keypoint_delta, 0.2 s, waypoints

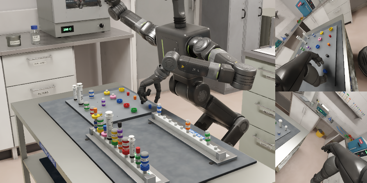R -270 261 2210, 0 100 0, -87 0 -50, 96, tips 15 -12 123, 21 106 124, 4 106 125, -13 107 122, -28 104 102. L 43 620 1640, 0 100 0, 91 0 -42, 36, tips 15 -21 124, 24 -73 125, 7 -72 125, -10 -40 66, -22 -39 60. Base. Camera 1534, -1 33 94, 100 2 0

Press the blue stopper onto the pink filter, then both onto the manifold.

R500500500 L500500499t500500500i500500500m500499500r500501499l500500500
